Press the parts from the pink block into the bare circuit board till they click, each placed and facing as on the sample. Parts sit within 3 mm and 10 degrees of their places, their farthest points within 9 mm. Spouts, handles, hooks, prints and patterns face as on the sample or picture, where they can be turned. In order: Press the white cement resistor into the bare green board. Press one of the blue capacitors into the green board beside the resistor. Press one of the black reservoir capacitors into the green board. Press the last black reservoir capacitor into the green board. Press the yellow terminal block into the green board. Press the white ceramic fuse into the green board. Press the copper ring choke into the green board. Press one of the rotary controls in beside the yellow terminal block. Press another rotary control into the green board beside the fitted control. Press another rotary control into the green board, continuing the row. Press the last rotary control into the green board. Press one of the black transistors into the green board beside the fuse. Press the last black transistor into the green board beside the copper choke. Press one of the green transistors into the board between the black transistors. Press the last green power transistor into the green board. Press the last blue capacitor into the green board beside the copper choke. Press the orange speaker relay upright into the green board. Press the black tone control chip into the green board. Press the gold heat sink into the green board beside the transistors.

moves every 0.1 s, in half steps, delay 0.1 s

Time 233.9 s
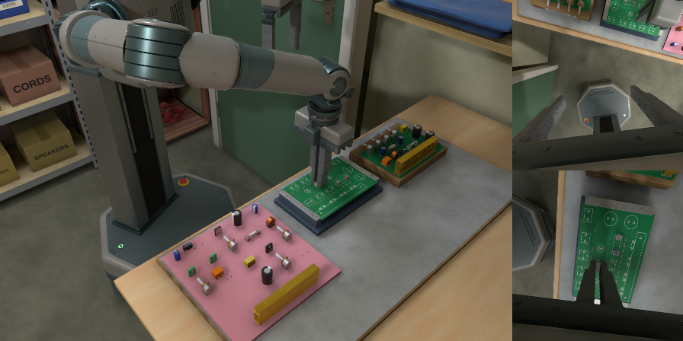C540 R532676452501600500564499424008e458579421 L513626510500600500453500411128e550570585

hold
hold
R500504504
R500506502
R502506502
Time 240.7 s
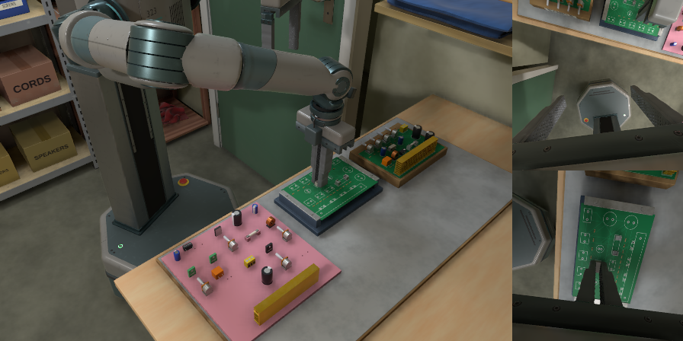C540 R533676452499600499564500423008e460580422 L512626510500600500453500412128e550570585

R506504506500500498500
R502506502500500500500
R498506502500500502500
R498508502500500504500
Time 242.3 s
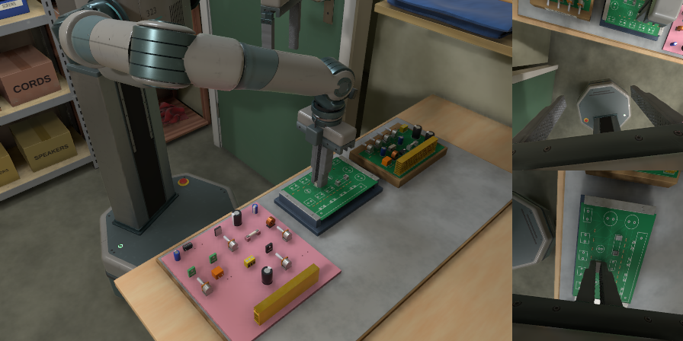C540 R532677452497600500564501424008e460580422 L512626511500600500453500411128e550571585

hold
hold
hold
hold
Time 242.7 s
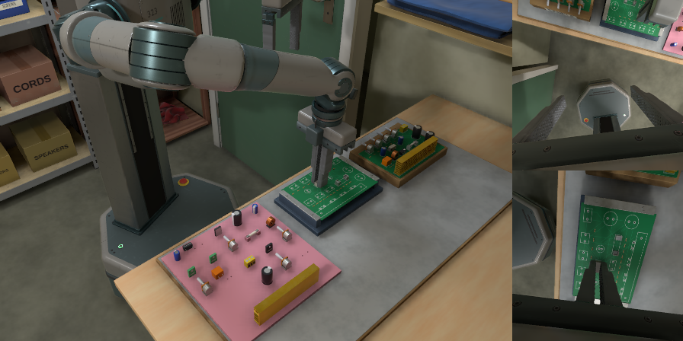C540 R532677452497600500564502423008e460580422 L513626510500600500453500411128e550571585

hold
hold
R500498500500500500510
R500498500500500500508
hold
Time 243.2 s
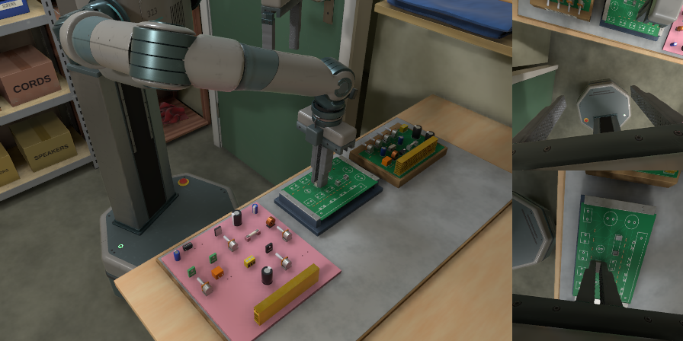C540 R532677452497600500564502423008e460580422 L513626510500600500453500412128e550570585

hold
R498496502498500500500
R498486502498500498500
R496476500496500498500
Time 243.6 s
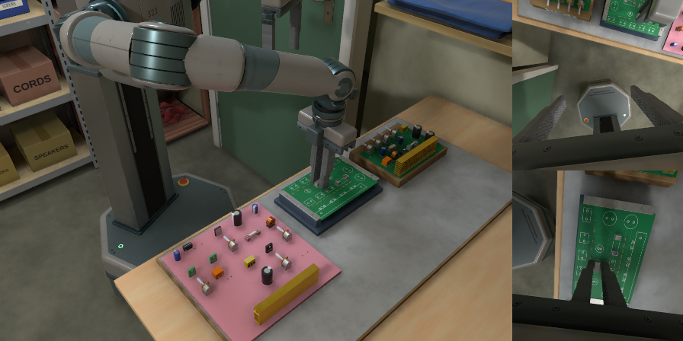C540 R533676452497600499564501423016e460580422 L513626510500600500453500412128e550570585

R484468495498496498500
R465468487498490498508
R438476477500480498500
R413486466502472498500
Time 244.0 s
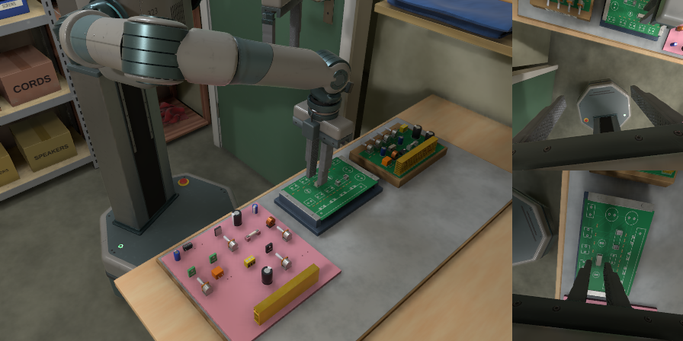C540 R528672450499600498568499427024e455577419 L513626510500600500453500412128e550570585

R386494454502464500500e397498439
R370500447502458500500e377502435
R368510450502458500500e377512441
R380520455502462500500e386522448
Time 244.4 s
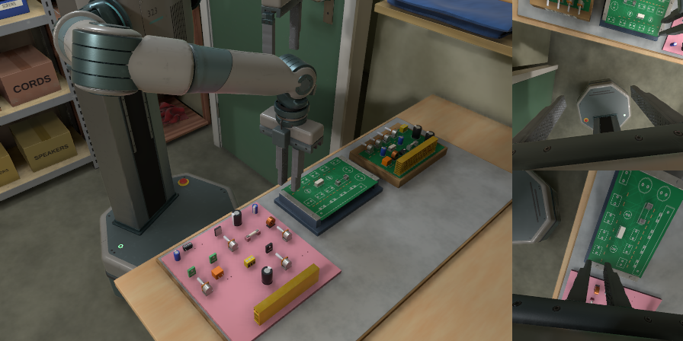C540 R509672442500600499582499443024e435576409 L513626510500600500453500412128e550570585

R405526467502470500500
R430526477502478502500
R459520487500486502500
hold
